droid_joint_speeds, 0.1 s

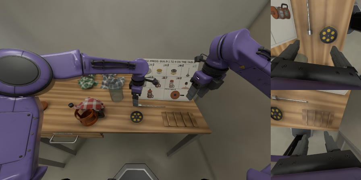R joints 114 66 98 114 -6 -149 -81, 404 -271 1097, 0 0 -100, 26 -97 0, 49. L joints 133 4 52 85 -17 -83 156, 487 -13 978, -1 1 -100, -97 24 1, 94. Torso joints 684. Base. Head 0 45. Camera 132 0 1404, 71 0 -71, 0 -100 0

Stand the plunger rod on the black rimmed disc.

[0.36, 0.06, -0.27, -0.10, 0.17, -0.10, -0.75, 0.50, -0.03, -0.63, -0.42, -0.45, 0.47, 0.31, 0.01, 0.00, -0.001, 0.000, 0.000, 0.00, 0.00, 0.00]
